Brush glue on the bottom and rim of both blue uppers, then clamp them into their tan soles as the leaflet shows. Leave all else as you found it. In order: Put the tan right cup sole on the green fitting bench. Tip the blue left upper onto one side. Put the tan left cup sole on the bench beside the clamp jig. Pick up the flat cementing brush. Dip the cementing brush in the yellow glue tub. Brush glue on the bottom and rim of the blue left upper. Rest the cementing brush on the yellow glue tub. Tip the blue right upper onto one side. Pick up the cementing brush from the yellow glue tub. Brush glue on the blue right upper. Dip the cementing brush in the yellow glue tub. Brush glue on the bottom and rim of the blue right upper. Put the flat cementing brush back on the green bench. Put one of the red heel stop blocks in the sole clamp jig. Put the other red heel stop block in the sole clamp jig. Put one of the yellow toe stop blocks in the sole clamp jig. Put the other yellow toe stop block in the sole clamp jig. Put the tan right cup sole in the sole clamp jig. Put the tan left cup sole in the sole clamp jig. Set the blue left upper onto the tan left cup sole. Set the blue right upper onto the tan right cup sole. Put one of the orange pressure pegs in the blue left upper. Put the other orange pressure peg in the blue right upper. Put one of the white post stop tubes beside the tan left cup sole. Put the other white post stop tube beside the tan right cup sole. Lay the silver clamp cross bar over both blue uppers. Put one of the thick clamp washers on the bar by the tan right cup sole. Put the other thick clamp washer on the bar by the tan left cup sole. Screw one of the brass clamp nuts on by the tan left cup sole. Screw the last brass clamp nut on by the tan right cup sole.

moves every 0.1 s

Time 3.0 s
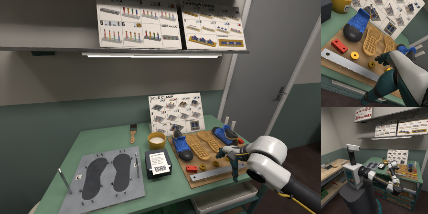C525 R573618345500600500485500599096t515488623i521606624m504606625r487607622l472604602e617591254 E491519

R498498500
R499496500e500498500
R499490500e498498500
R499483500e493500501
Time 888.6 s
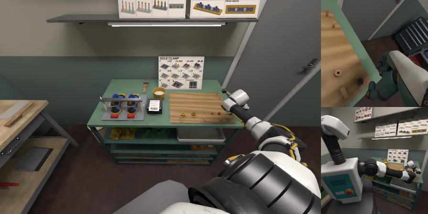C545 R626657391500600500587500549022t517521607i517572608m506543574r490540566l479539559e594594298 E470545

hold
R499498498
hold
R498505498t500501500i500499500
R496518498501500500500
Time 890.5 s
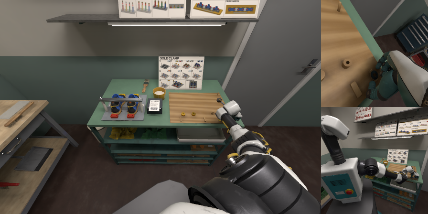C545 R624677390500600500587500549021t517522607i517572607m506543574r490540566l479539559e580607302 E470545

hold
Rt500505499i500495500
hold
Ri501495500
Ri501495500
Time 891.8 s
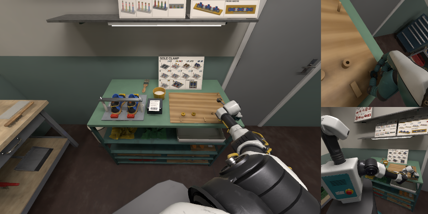C545 R624677390500600500587500549009t518529606i518562608m506543571r490540563l479539557e580607302 E470545

Rm500500497r500500497l501501497
Rm500500497r500500497
R499494498m500500497l500500498
R498489498m500500497r500500497l500500498
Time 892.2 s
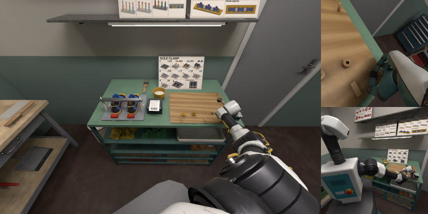C545 R624675390500600500587500549008t518530607i518562608m506543568r490540560l479539555e581607301 E470545

R494482500500499500500
R485479502500497500500m500500497r500501497l500501498
R467479505499494500500
R449482507498490500500
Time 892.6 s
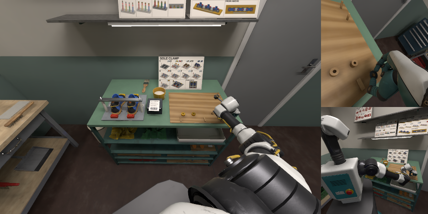C545 R615668392500600500584500555008t518530607i518562608m506544564r491541557l479540552e585605298 E470545

R437482507498488500500m500501498r499501499l500501499
R433482505498487499500
R432482504498487500500
R433481503499486501500r500501499l500501499
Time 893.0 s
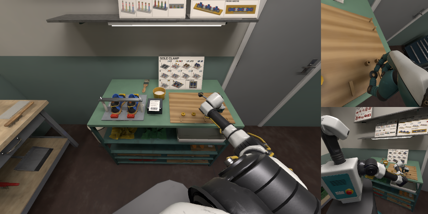C545 R588661394501600497572501569009t518530607i518562608m506545563r490541557l478541552e582609297 E470545

R433481502499486501500
R434482502500486501500
R433481504500486501500
R434481504501486501500
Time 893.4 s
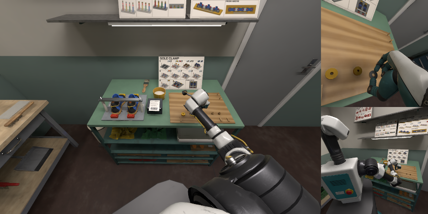C545 R560654396501600498557501582009t518530607i518562608m506545563r490542556l478542551e570617298 E470545

R434481504501486501500
R434482504501486501500
R434482504500487501500
R433481503500487500500
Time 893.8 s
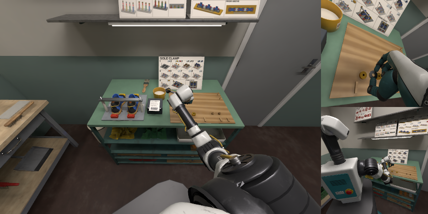C545 R533647398500600499540501592009t518530607i518562608m506545563r490542556l478542551e549623302 E470545

R433481502500487500500
R433481502500487500500
R434481502500487500500
R434481502500487500500
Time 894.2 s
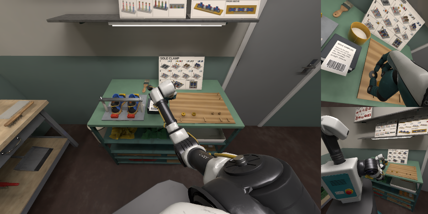C545 R506640399501600498522501598009t518530607i518562608m506545563r490542556l478542551e526622305 E470545

R434481502500487501500
R434481502500487501500
R434481503501486501500
R434481503501486500500
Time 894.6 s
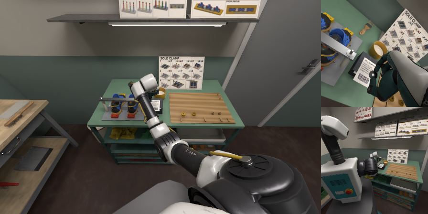C545 R478633401501600499502501600009t518530607i518562608m506545563r490542556l478542551e505615307 E470545

R435481502501486501500
R438481501502487501500
R449484500502490501500
R463487499501492501500
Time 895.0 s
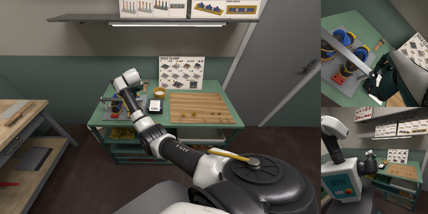C545 R455626402500600500485500599009t518530607i518562608m506545563r490542556l478542551e492604309 E470545

R480492498
hold
hold
hold
